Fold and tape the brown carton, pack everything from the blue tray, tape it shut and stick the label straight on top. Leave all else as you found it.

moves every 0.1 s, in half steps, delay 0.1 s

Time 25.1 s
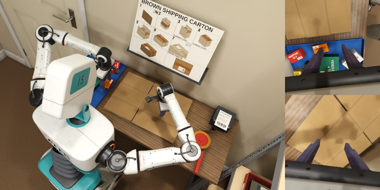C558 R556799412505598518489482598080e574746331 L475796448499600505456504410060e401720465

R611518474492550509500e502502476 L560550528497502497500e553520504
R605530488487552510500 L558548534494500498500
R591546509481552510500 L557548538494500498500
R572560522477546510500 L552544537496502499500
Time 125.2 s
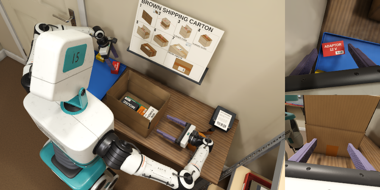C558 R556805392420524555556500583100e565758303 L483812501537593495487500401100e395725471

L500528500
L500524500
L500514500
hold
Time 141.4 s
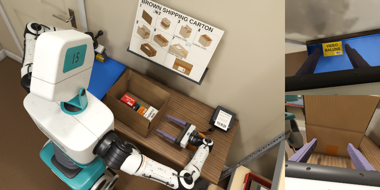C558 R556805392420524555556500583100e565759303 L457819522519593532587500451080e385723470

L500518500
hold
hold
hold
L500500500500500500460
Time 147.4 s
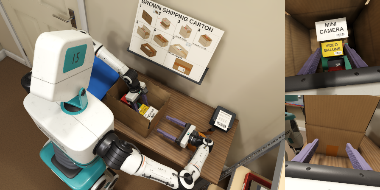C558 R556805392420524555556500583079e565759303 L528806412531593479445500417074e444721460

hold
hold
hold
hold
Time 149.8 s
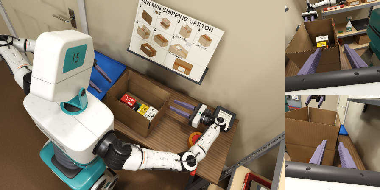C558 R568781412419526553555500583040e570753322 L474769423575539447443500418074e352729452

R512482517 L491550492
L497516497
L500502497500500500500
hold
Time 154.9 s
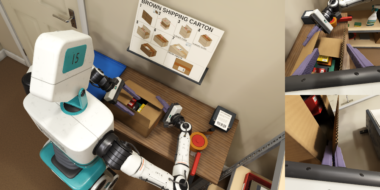C558 R548793427451525583527413542003e561765299 L519774400575562478472500404090e417734470

L563514536501484498500
L550524530510496498500
L536534522522510495500
L524540509535522495500
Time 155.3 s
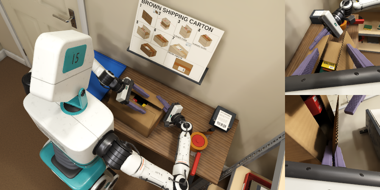C558 R548793428451524583527413541003e561765300 L532776404577562485480502402091e426735467

L514542499543530494500
L511538496546532494500e522482495
L508532499543530494500e523474493
L507528501534524497500e518484494
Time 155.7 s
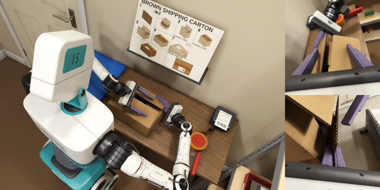C558 R548793428451524584527413541003e561765300 L536782403578561486461530413091e431733466

L503526503524516499500
L499522504514508501500
hold
hold
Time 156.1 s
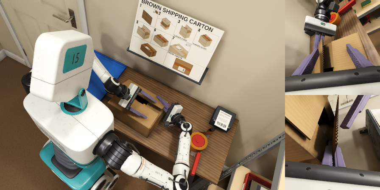C558 R548793428451524584527413541003e561765300 L537785402578561486451545425090e433731465

R502506501501504498515 L497514507
hold
hold
L497514507504500501500
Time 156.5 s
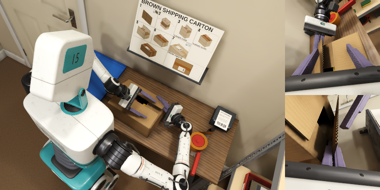C558 R548793428451524584527413541003e561765300 L537785402578561486451545425090e434731465

hold
hold
hold
hold
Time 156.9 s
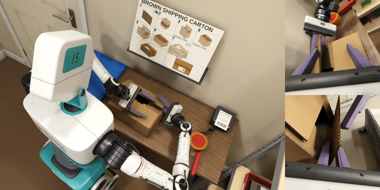C558 R549792428452524584527412540017e561765300 L537785402579560486452546426091e433731465

R501510496
R507506485499498502500
R516502467499496502500
R534496442499492504500 L497516510499496504500
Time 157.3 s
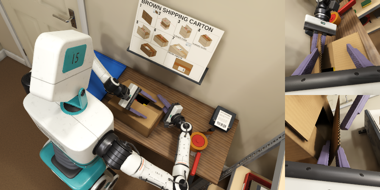C558 R549791426451523584526412540017e561765299 L537785402579560486452546426091e433731465

R547488420502488507500e503472464 L496518512495492506500
R553482406504484508500 L493524518484484507500
R557478402505482509500 L492530522471474507500
R562484408502498523500 L490532522462468508500
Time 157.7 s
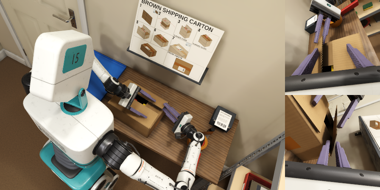C558 R558787409442519579527413541018e561760292 L537786403579560486457537418090e432733466

R571500419495522537500 L487536523460464511500
R573510423493534543500 L488536518463466511500e480544496
R571512426493536546500 L487534516468472510500
R569512427493538546500e484464451 L488532508480482509500
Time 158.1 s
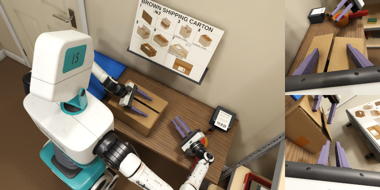C558 R572787391453506588556425535018e558755282 L535789407579560486476509403091e426743466

R569514427495540545500e487458456 L491530505489488507500
R566518428496542546500e489456463 L493526502495494506500
R565522429496542546500
R564524431495542545500
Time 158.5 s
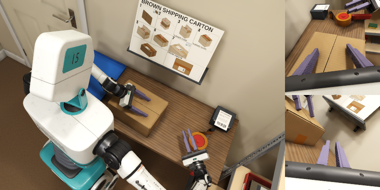C558 R587791374482498598586452515018e555746272 L535791407579560487483500401090e424747465

R563530432496544543500
R562538437499546543500
R559544440498548540500
R552548452499546536500
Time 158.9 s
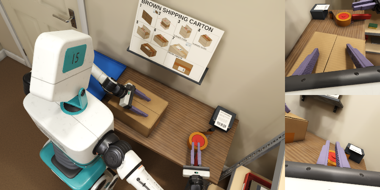C558 R600798359516500599597483484018e554738267 L535791407579560487483500401090e424747465

R542552464500542528500
R526536480499528517500e482522488
R511514493499510507500
L495518503
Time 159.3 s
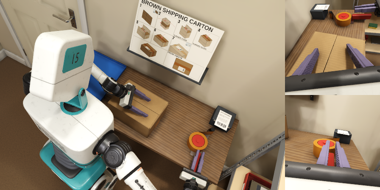C558 R608806353540505592592500460018e549741263 L535791407579560487483500401090e424747465

hold
R500502500500500500532 L494518501499500504460
R502508501
R502514501 L496518502
R502518501 L497520500501498506500
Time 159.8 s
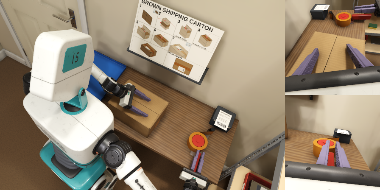C558 R608807353540505592592500460028e549742264 L535791407579560487483500401090e424747465

R502520501 L497520497
R502532501 L497520497
R500544500
R500544500
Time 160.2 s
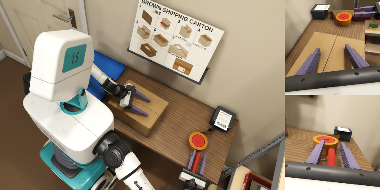C558 R608812353540505592592500460050e546748264 L535791407579560487484500401069e425748465

R500536503
R500520503
R500508500
hold
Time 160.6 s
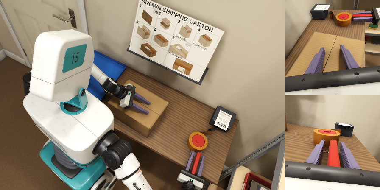C558 R608819353540505592592500460050e544756266 L535791407579560488484500401050e425748465

hold
R502500501498500499460
R502500501498500499460 L496520502
R502500501500500500460
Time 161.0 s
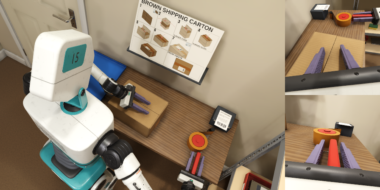C558 R608820353540505592592500460050e544756266 L535791407579560487484500401050e425748465

hold
R500502500500500500466
R500502500
R500500500
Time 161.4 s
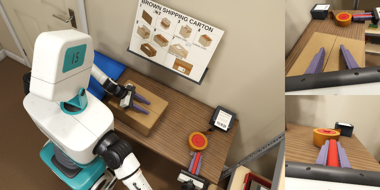C558 R608819353540505592592500460022e544756266 L535791407579560487484500401050e425748465

R494472513499490504500
R485436531499476507500
R482428560500464513500 L493520502
R481446577497458516500
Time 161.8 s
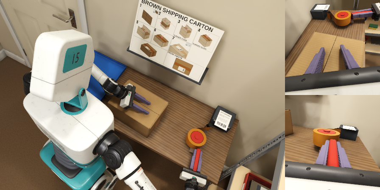C558 R606812358528509596596503472022e549748266 L535791406579560487484500401050e425748465

R489456584495460516500
R497460583489466517500
R504458583485472516500
R507454580483476515500e521522538
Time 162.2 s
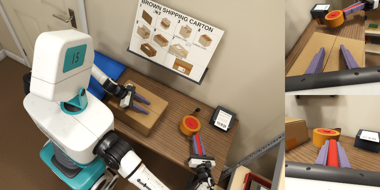C558 R603803376496520598599515501022e557743273 L535791407579560488484500401050e425748465

R505450576481482513500e518528538
R504448571479486514500e520524545
R501440568477488515500
R493432566471490517500
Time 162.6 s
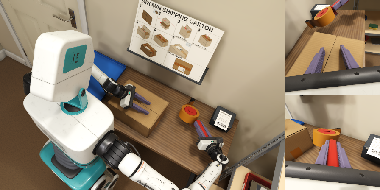C558 R604792391479537590596526512022e562747282 L535791407579560488484500401050e426748465

R484418564465494518500
R467404556462500518500
R450394542458506517500
R436390528453512516500
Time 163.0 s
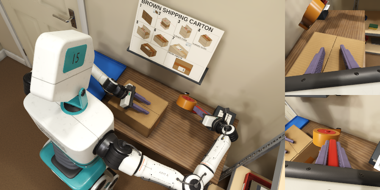C558 R598775404470560574591540504022e569742296 L535791407579560488484500401050e426748465

R427390520455514515500
R418396516457516514500
R411400515459518513500
R400408519460516511500
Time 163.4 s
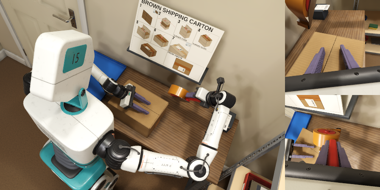C558 R581752408470581550586545478022e574732310 L535791407579560488484500401050e426748465

R390416527463514511500
R382430541471512510500e489436596
R377442552477510510500e479424586
R376460564482508506500e470428584
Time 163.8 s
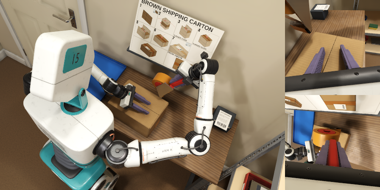C558 R556735415469591529581541458022e574718331 L535791407579560488484500401050e426748465

R375476574489506504500e464448589
R379494582493504502500e456468596
R384506589494504501500e446478598
R386518590496506499500e437482596
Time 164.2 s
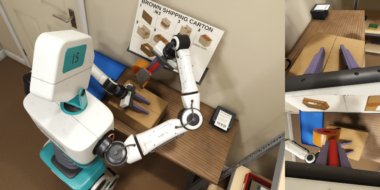C558 R529731432470593521578537450022e566706351 L535791406579560488484500401050e426748465

R387528588497506495500
R387542576495504491500
R384552558492502488500
R384562519486498486500
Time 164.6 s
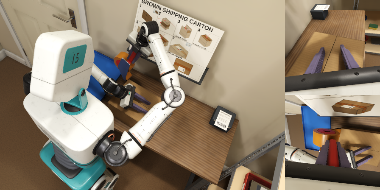C558 R504739450477596516578528445022e550702372 L535791407579560488484500401050e426748465

R391572481483494483500
R421582461483494483500
R455584461484494485500
R481554476489496491500
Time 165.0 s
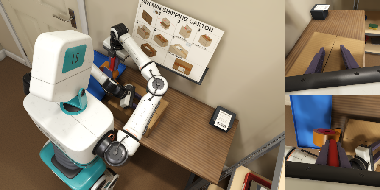C558 R483756446490600503583509445022e534704384 L535791407579560487484500401050e426748465

hold
R503498500
hold
R502498501499500502500
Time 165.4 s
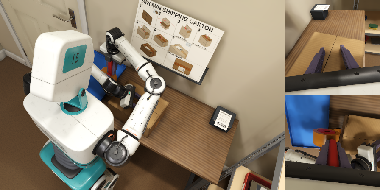C558 R481761444493600499584505446022e532706386 L535791406579560487484500401050e426748465

hold
R509502495
R529510480500502500500 L494524501
R536504475500504500500 L496526502
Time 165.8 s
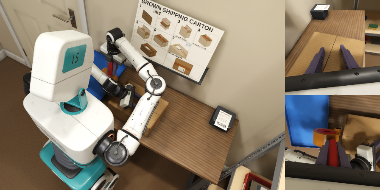C558 R483762443493600498584505446022e533707386 L535791407579560487484500401050e425748465

R525484485 L496526502501498506500
R518468491
R513460493
R513460493
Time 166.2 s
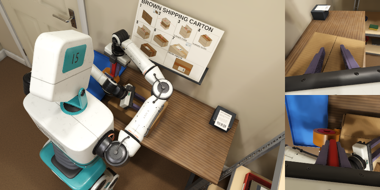C558 R485758441488599501583510445022e539706382 L535791407580559488485500401050e425749464

R511466496 L494524501
R508470496495500493500 L493524499
R505466497497500497500 L491522495
R511466493502500504500 L491520492
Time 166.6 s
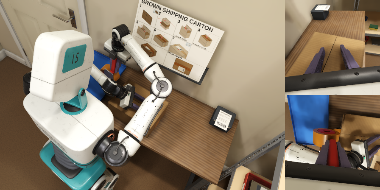C558 R486750441488599501582511444022e538703382 L535791406580559488485500401050e425749464

R523474485505500509500 L489520494
R536484478512500517500 L491520495
R550502471514500521500 L493520497
R553512466514500524500 L488520490
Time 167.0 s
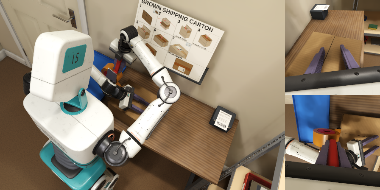C558 R491746437480598508581521445022e545703376 L534791405579560488485500401050e426750464

R552514468512498523500 L476520473
R555518464510498519500 L466520457e509518489
R559518463509498518500 L460520447e513520487
R567520459509498518500 L467520452
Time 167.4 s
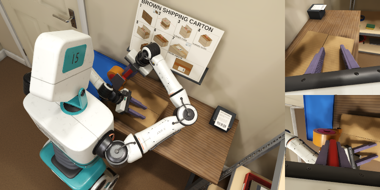C558 R503748429461590520575543450022e564714358 L529791398580559488485500401050e426752463

R579524453509496518500 L476520470
R595526443510496519500 L484520485
R610528432512498520500
R619530427510500519500
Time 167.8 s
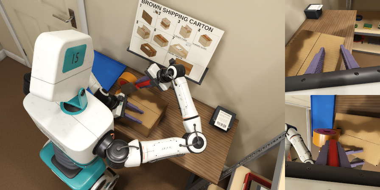C558 R521751418445578529566562458022e573726335 L526791391580559488485501401050e428756461

R618528428509500515500
R612526432507500511500
R608526433505500509500
R608524433505498509500
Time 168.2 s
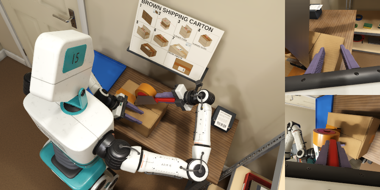C558 R546756402434565537555576465022e574734309 L526791391580560489485501401050e429756460

R607524435504498508500
R602524438504500508500
R592520444502500504500
R579516451500500500500
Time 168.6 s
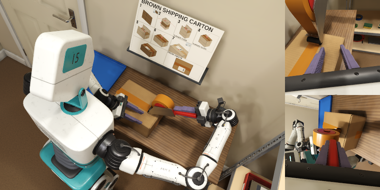C558 R568760387427555541546584470022e572735301 L526791391580560489485501401050e429756460

R563512464498500499500 L494522501
R546514475498500499500
R527518486
R506514499 L493524502
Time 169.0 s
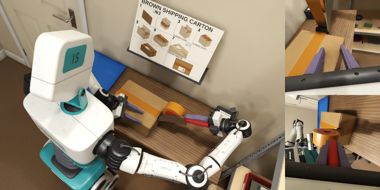C558 R581763379427554541546584470022e573736304 L526791391580559489485501401050e429756460

R487512510 L493524502
R481516513
R487520510
R490524510
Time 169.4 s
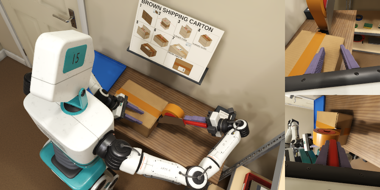C558 R579767380429558540548582468022e572736303 L526791391580559489485502401050e429756460

R490526510504498508500
R486526511502498504500
R483524512502498501500
R477508515498498496500
